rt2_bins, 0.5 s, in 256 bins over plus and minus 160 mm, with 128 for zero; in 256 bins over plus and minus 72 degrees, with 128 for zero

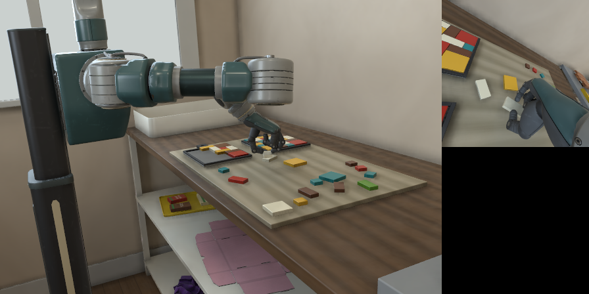R 501 -64 54, 1 0 -100, 90 -43 0, 11, tips 18 29 107, 18 64 108, 7 45 63, -10 43 56, -22 41 51. Base. Camera -97 -1101 400, 38 89 -25, 91 -41 -7

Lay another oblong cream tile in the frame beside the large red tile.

0 95 215 128 128 128 157 255 128 128 128 128 128 128 128 128 128 128 128 128 128 128 128 128 128 128
